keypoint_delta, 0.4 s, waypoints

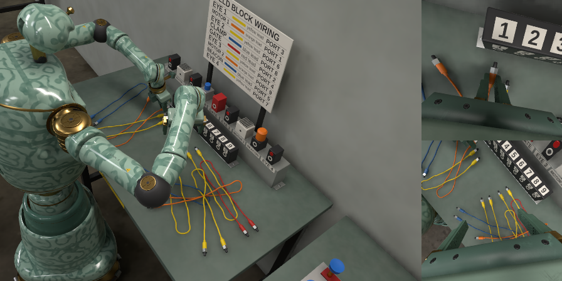R 4 864 883, -6 94 34, 99 0 17, 110. L -86 1042 1195, 19 97 15, 59 1 -81, 13. Base. Camera 1937, 8 71 70, 99 -12 0

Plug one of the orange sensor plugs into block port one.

R500500500 L513499511490501509505502488
